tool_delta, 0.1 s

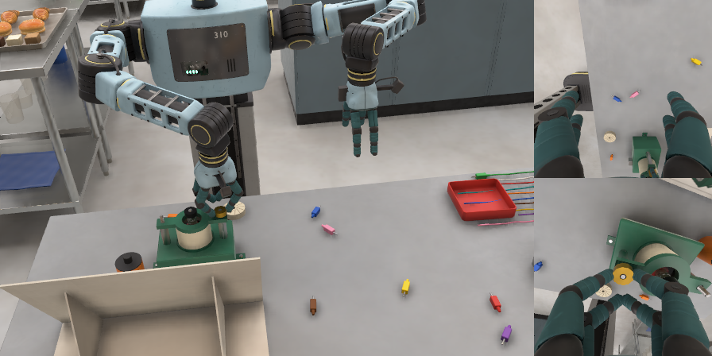R -153 734 966, -6 98 16, -93 0 -36, 20, tips 19 -18 131, 19 19 131, -19 5 127, -19 -6 127. L 169 649 1085, 0 100 0, 8 0 -100, 112, tips 19 66 131, 19 -66 131, -19 -66 131, -19 66 131. Base. Camera 885, -3 57 82, 100 6 0

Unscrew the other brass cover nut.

R504510499487500428485t500517493i500475488m500488494r500511494 L500500500500500500500 B500500500
